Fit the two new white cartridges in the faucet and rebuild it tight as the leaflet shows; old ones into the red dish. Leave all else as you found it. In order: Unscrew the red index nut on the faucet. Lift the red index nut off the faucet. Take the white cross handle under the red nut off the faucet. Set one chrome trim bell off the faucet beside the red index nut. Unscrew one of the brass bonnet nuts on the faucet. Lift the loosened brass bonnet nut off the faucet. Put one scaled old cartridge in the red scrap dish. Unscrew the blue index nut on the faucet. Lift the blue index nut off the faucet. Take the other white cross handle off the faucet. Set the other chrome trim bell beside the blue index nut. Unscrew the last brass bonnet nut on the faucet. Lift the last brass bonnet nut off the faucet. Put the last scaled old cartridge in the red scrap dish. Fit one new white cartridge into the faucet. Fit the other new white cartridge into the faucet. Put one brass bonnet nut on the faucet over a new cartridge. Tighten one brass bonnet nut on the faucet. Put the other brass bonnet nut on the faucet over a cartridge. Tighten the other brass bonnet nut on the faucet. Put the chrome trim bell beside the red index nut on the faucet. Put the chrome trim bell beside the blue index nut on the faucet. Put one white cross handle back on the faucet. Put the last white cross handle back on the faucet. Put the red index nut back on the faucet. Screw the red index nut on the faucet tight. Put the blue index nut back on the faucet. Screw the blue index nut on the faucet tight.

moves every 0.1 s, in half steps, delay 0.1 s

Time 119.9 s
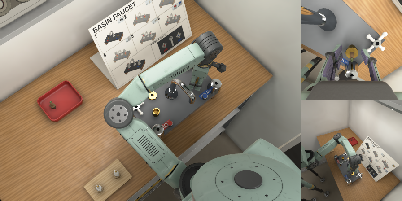C567 R560804400500600500523500597055e488767350

R500498500500494500500
R500500500500484500500
R500500500500468500500
R500500500500436500500
R499500498500408500500
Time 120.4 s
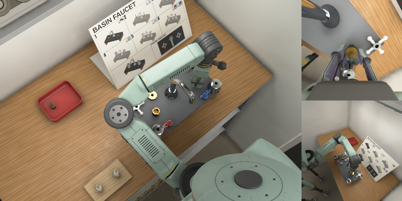C567 R560803400500600500499500600034e489764348

R500500500500394500500
R500500500500390500500e500480487
R500500500500390500500e500494496
R500500500500392500500e499504503
R500500500500392500500e501496497
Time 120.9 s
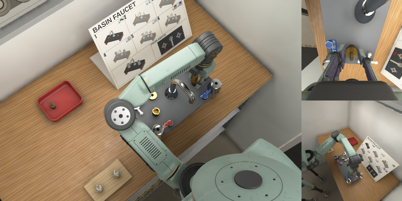C567 R560803400500600500419500558034e489759346

R500500500500390500500e500500500
R500500500500392500500e499506503
R500500500500392500500e501500502
R500500500500390500500e500500500
R500500500500392500500e501496497
